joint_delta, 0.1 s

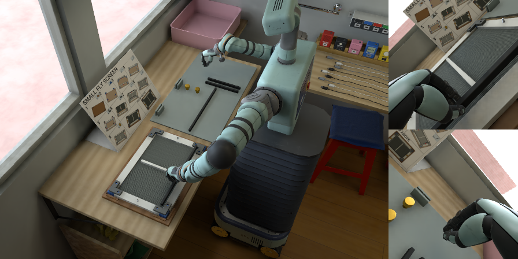R joints 17 40 -15 125 51 -100 68, 458 -248 128, 10 0 -99, 99 0 10, 0, tips 13 37 104, 18 44 105, 4 41 105. L joints 67 107 -122 124 -34 -21 142, 305 428 60, 4 -9 -99, -100 8 -5, 5, tips 12 -30 104, 17 -47 105, 3 -47 105. Torso joints 288. Base. Camera -138 1202 1384, 28 -60 -75, -91 -42 0

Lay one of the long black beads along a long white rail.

Rt500502499i500498499m499500499 L485491504495472482541495t501485495i500509497m501505497 B500500500
